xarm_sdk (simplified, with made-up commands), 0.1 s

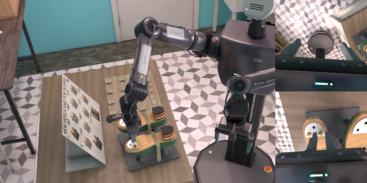R 524 -402 980, 0 0 -100, -76 -66 0, 21. L 511 34 1108, 0 0 -100, 0 -100 0, 110. Base. Camera 1447 171 2241, -64 -36 -67, -43 90 -8
right.set_servo_cartesian([524.3, -401.9, 979.8, -179.9, 0.1, -49.1])
right.set_gripper_position(160)
left.set_servo_cartesian([511.2, 34.4, 1108.4, -179.9, 0.1, 0.0])
left.set_gripper_position(850)
base.move(0.0, 0.0, 0.0)

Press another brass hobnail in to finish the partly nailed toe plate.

right.set_servo_cartesian([499.8, -409.4, 1004.6, -179.8, 0.1, -49.0])
right.set_gripper_position(183)
left.set_servo_cartesian([511.0, 34.5, 1108.5, -179.9, 0.0, 0.0])
